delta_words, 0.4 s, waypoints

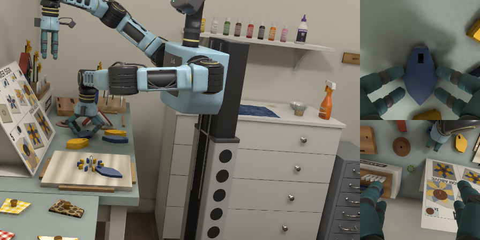R -464 203 1492, 0 100 0, 35 0 -94, 112, tips 19 -66 131, 19 66 131, -19 66 131, -19 -66 131. L -310 496 1468, -1 100 0, 100 1 -7, 42, tips 19 29 114, 19 -29 113, -19 -30 114, -19 29 114. Base. Camera 1355, 3 26 97, 99 -12 0

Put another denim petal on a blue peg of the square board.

R right 0 tipaway 0 L down 3 tipaway 0 close 26t500490493i500512493m500512492r500488492
